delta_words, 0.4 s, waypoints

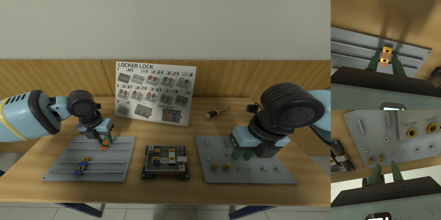R 242 342 175, 0 100 0, 100 0 1, 29. L -266 419 284, 0 100 0, 100 0 -1, 34. Base. Head 0 40. Camera 445, 0 64 77, 100 0 0

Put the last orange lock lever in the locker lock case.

R right 0 L down 2 tipaway 0 close 16 B500500500
